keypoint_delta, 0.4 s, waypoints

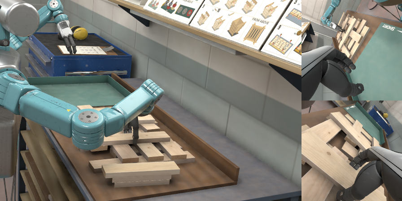R -10 632 1537, 0 100 -1, -36 1 93, 68, tips 15 5 124, 21 88 125, 4 88 126. L -335 482 2162, 31 94 14, -42 0 91, 40, tips 15 -19 124, 21 -74 125, 4 -75 125. Base. Camera 696, 3 31 95, 100 -10 0

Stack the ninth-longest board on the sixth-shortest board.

R500501500496500510504500490t500505500i500495500m500494500 L500500500498500504502500496t500500500i500500500m500500500 B500500500
